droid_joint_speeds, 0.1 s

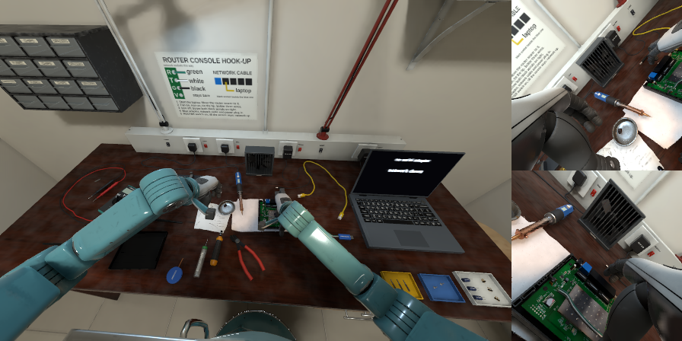R joints 26 13 -47 102 -8 -76 47, 483 -65 764, 7 -1 -100, 100 4 7, 96, tips 13 -31 112, 21 123 113, 4 123 115. L joints 34 37 -41 131 23 -92 45, 441 157 884, 0 0 -100, -99 17 0, 50, tips 15 -14 125, 21 -79 125, 4 -79 125. Torso joints 289. Base. Head 3 47. Camera 155 5 1344, 68 4 -73, 6 -100 0

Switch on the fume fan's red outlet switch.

[0.02, 0.00, 0.02, 0.09, 0.02, -0.10, -0.03, 0.00, 0.000, 0.000, 0.000, 0.000, 0.000, 0.000, 0.000, 0.000, 0.000, 0.00, 0.00, 0.00, 0.01, 0.00, 0.00, 0.00, 0.48, 0.000, 0.000, 0.000, 0.000, 0.000, 0.000, 0.000, 0.000, 0.000, 0.000, 0.000, 0.000, 0.00, 0.00, 0.00]
